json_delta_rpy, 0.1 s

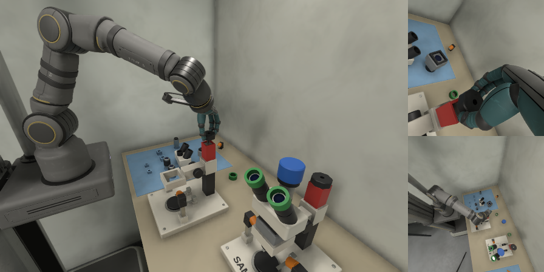R 470 -185 1030, 0 0 -100, 87 50 0, 33, tips 13 17 104, 18 63 105, 3 63 105. Base. Camera 219 -658 1284, 40 80 -44, 89 -45 -1

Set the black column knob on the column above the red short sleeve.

{"arm": {"position": {"x": -0.2, "y": -0.8, "z": -2.3}, "grip": 0.22}}
